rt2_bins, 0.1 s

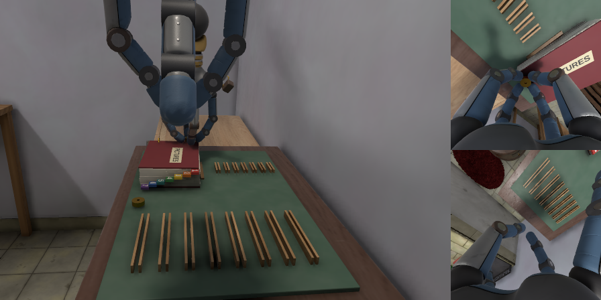R 610 -290 1158, 0 0 -100, 100 0 0, 9, tips 0 -14 179, 146 0 157, 0 14 179, -146 0 158. L 634 193 958, 0 1 -100, 14 -99 -1, 23, tips 0 20 179, 22 0 179, 0 -22 179, -22 0 179. Base. Camera 613 -627 1217, 13 93 -34, 99 -12 5

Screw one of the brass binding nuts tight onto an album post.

0 128 128 128 128 128 128 243 128 128 128 128 128 128 128 128 128 128 128 128 128 128 127 128 128 94 247 128 126 126 125 128 126 128 132 125 132 128 126 128 128 128
